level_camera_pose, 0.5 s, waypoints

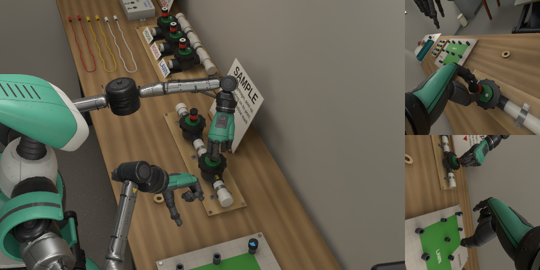R -1 1071 853, 41 87 -28, 56 0 83, 56, tips 15 -2 124, 15 95 125, 6 43 74, -10 40 66, -21 39 59. L 73 1178 1163, 0 100 0, 22 0 98, 24, tips 15 -26 125, 24 -65 126, 6 -65 126, -11 -43 56, -22 -42 51. Base. Camera 1317, 2 69 72, 100 -3 0
R500768463541587472556500583056t500500500i500500500m500500500r500500500l500500500 L518794541500600500522500598024t500500500i500500500m500500500r500500500l500500500 B500500500

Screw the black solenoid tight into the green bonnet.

R500768463541587472556500583057m500500499l500500499 L518795541499600501485499599040t500507499i500490500m500492499r500502505l500502505
